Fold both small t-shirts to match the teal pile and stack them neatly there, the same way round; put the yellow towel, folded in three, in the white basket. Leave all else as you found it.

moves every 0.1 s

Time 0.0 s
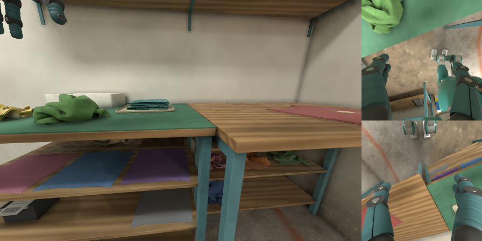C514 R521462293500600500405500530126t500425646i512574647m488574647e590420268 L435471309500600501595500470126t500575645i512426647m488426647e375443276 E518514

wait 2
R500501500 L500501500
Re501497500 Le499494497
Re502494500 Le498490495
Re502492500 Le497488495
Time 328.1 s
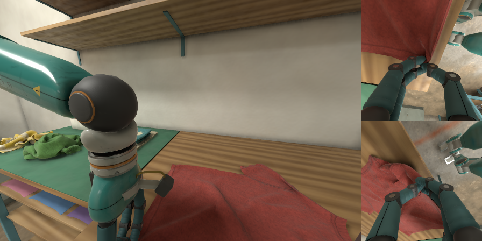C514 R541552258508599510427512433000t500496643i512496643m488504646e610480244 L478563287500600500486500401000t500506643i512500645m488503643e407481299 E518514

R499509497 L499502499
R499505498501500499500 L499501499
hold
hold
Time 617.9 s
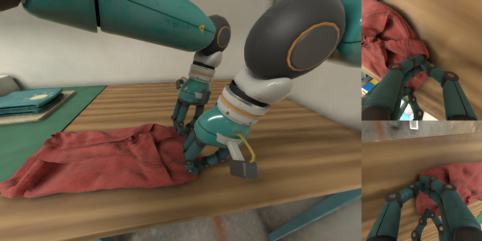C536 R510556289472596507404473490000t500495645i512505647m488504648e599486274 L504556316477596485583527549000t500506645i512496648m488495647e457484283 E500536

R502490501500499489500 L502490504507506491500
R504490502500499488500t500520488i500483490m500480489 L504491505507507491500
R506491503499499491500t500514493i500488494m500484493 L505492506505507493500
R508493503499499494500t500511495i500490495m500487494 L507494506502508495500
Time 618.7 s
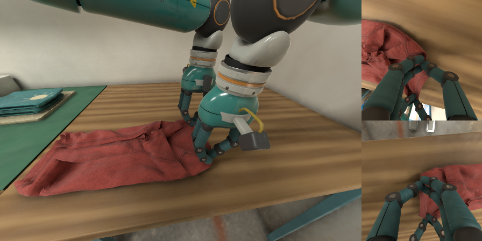C536 R517550291491599505401491488000t500494645i512505647m488504648e594478279 L510550322492600496594509533000t500506645i512496648m488495647e451480285 E500536

R509500502 L508500505501505498500
R507500502499500499500 L506501504501503499500
hold
L501500501
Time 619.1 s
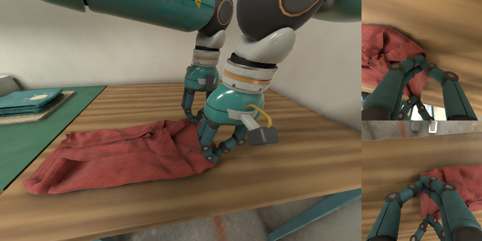C536 R519550292492600504401493488000t500494645i512505647m488504648e596477278 L512550323493600498595507529000t500506645i512496648m488495647e454480285 E500536

hold
hold
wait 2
R499497500 L498497500500501500500
R497493500 L496493500
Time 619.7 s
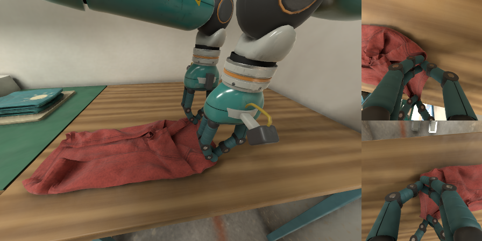C536 R519549292492600504401493488000t500494645i512505647m488504648e596477278 L512549323493600498596507528000t500506645i512496648m488495647e453479285 E500536

R494487500 L495487501500501500500
R491484500499500500500 L493484501500501500500
R489480501 L490480500501502500500
R487478501499500499500 L488478500501502500500
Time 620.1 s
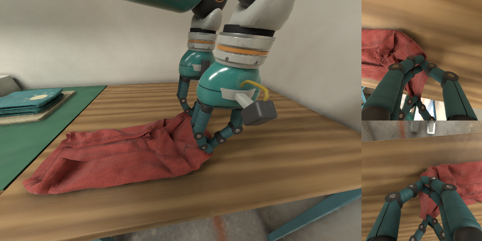C536 R515542292492600503401493488000t500494645i512505647m488504648e593473280 L509541323493600499596507526000t500506645i512496648m488495647e449476286 E500536

R485477500499500499500e486485508 L486477500500502500500
R483477499 L484478500
R483478499 L483478499500501500500
R482478500 L482478499500502500500
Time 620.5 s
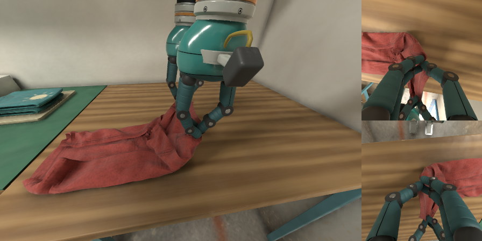C536 R508532292493600502401493488000t500494645i512505647m488504648e587467283 L502532323493600499597507525000t500506645i512496648m488495647e441470287 E500536

R481479499 L481480499
R480480499 L480481498
R479482498 L479482498499501500500
R478483498 L479483498
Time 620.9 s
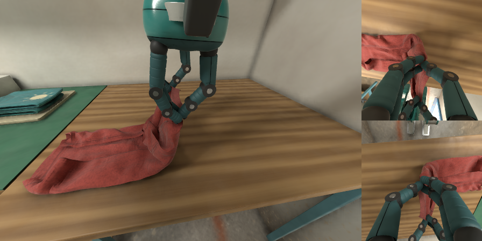C536 R499523291493600502401493488000t500494645i512505647m488504648e579463285 L493524322494600499597507523000t500506645i512496648m488495647e432466287 E500536

R478485498500499500500 L479485498500501501500
R478486498 L478486498500501501500
R477486498500499500500 L477487498500501500500
R476487498 L476487498499501500500
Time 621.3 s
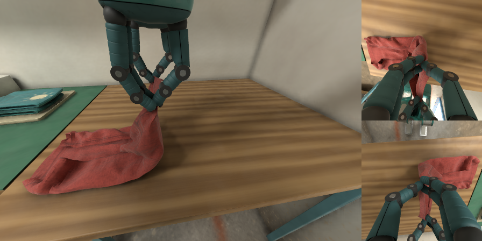C536 R489517290493600502401493487000t500494645i512505647m488504648e569460287 L484517321493600499597507521000t500506645i512496648m488495647e423462285 E500536

R475488497500499500500 L475488497499501500500
R475489497 L476489497500501500500
R477490498501499501500e478491500 L478491497500501500500
R480493498 L481493498500501500500
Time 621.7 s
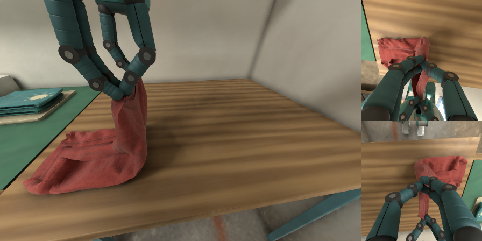C536 R479512289492600503401493485000t500494645i512505647m488504648e559457288 L474513320493600499598507520000t500506645i512496648m488495647e414460283 E500536

R485495498500499500500 L485496498
R489497498 L489497498499501500500
R494498500
hold
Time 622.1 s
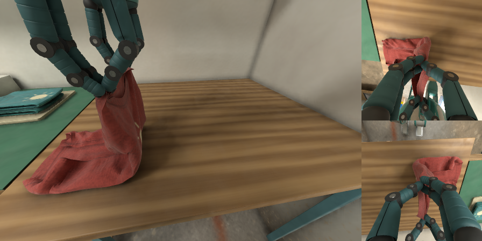C536 R475511289493600502401493485000t500494645i512505647m488504648e554456287 L470512320493600499598507519000t500506645i512496648m488495647e410459281 E500536

hold
L500500501
hold
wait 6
R501500500 L501500500
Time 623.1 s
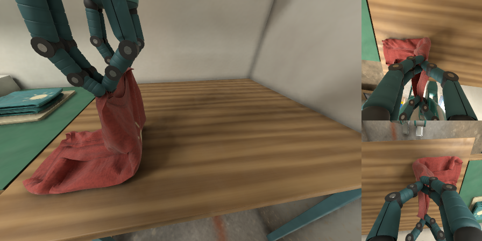C536 R475511289493600502401493485000t500494645i512505647m488504648e554456287 L470512320493600499598507519000t500506645i512496648m488495647e410459281 E500536

R504500501 L504500501 B499502502
R508500503 L509500503501501500500 B498505504
R510500504500501500500 L512500505 B496508505
R513500505 L515500506500501500500 B495510507
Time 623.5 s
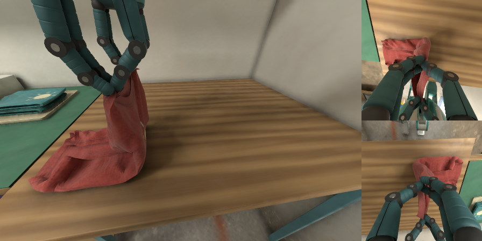C536 R478511290492600502401493485000t500494645i512505647m488504648e557456287 L473512321493600499598507518000t500506645i512496648m488495647e413459282 E500536

R516500506500502500500 L517500506500502500500 B495511508
R518500507500502500500 L520499507500502500500 B494513509
R519500507500502500500 L522500508500502500500 B494513509
R519500507500502500500 L521500507500502500500 B494513510
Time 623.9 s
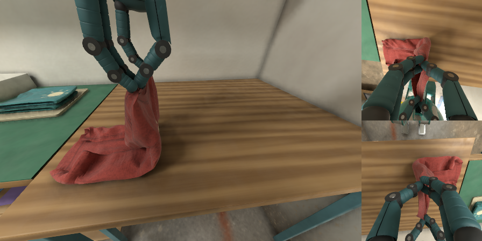C536 R486511293492600502401493488000t500494645i512505647m488504648e565456287 L481512324493600499599507516000t500506645i512496648m488495647e422459285 E500536

R519499506500502500500 L521500507501502500500 B494513510
R518500506 L519500506501502500500 B494512509
R515500505500501499500 L516500505 B495510507
R511500504 L513500504500501500500 B496508505
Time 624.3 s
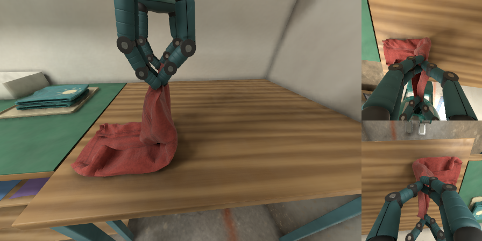C536 R493511295493600503401493490000t500494645i512505647m488504648e572457287 L490512327493600500599507513000t500506645i512496648m488495647e431459287 E500536

R508500503500501500500 L509500503 B498505504
L505500502 B499502502
R503500501 L503500502 B500501501
R505500500 L505500501 B500503501
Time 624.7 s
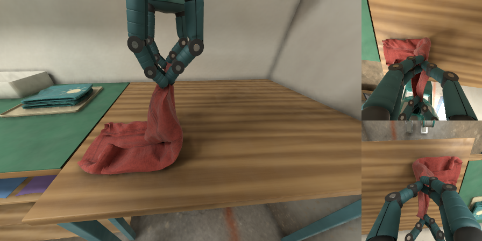C536 R495511296493600503401493491000t500494645i512505647m488504648e574457286 L492512328493600500599507512000t500506645i512496648m488495647e434459287 E500536

R507500501 L507500501500501500500 B499505501
R508500501500501500500 L509500501 B498508502
R511500501 L512500501 B498511503
R514500502e514497496 L515499502 B498513504
